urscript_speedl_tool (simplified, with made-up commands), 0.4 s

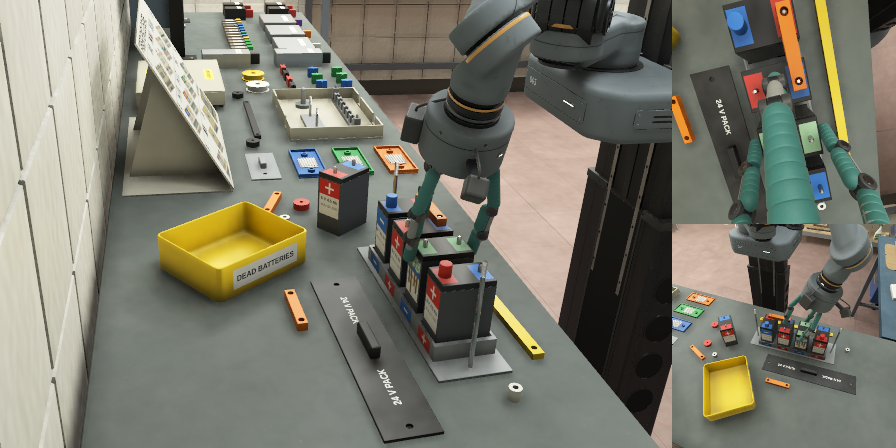R 147 452 883, -8 95 30, 71 -16 69, 82. Camera 561, 2 45 90, 100 -4 0

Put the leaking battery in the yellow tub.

speedl(in_tool([0.039, 0.023, -0.147, 0.00, 0.00, 0.00]), a=5)
rq_move(116)
